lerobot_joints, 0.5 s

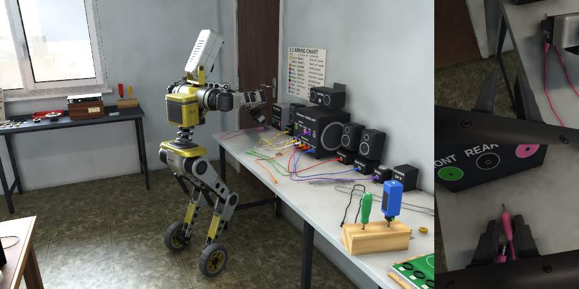R joints 86 0 -114 57 -118 69 99, 616 -48 16, 51 -27 -82, -47 -88 0, 22. L joints 93 44 -100 85 -79 48 -15, 581 148 122, 35 -45 -82, -79 -62 0, 23. Torso joints 330. Base. Camera -1180 -1504 698, 63 70 -33, 73 -68 -4
{"right_j1.pos": 85.5, "right_j2.pos": 0.1, "right_j3.pos": -113.5, "right_j4.pos": 57.4, "right_j5.pos": -118.4, "right_j6.pos": 68.9, "right_j7.pos": 98.6, "right_grip.pos": 20, "left_j1.pos": 92.9, "left_j2.pos": 43.7, "left_j3.pos": -100.2, "left_j4.pos": 85.1, "left_j5.pos": -78.8, "left_j6.pos": 47.9, "left_j7.pos": -14.6, "left_grip.pos": 21, "t1.pos": 329.5, "forward.pos": 0.0, "left.pos": 0.0, "turn_left.pos": 0.0}

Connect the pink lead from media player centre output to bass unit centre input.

{"right_j1.pos": 85.6, "right_j2.pos": 0.1, "right_j3.pos": -113.6, "right_j4.pos": 57.6, "right_j5.pos": -118.5, "right_j6.pos": 69.0, "right_j7.pos": 98.8, "right_grip.pos": 0, "left_j1.pos": 92.9, "left_j2.pos": 43.7, "left_j3.pos": -100.2, "left_j4.pos": 85.0, "left_j5.pos": -78.8, "left_j6.pos": 47.9, "left_j7.pos": -14.6, "left_grip.pos": 21, "t1.pos": 329.4, "forward.pos": 0.0, "left.pos": -0.1, "turn_left.pos": 0.0}
